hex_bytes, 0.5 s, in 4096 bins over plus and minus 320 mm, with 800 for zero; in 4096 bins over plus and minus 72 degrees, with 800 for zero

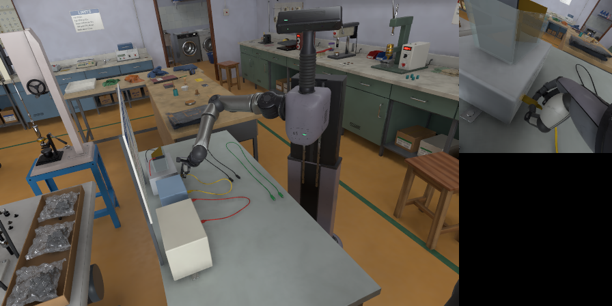R -310 749 1133, -42 88 -19, -31 6 95, 4, tips 14 28 90, 15 49 93, 6 38 53, -8 36 47. Base. Camera 1606, -5 49 87, 100 10 0

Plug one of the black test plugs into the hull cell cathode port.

74D80A6C5800800800D478007D98047F98357FE8007F88318007F68257FF801800
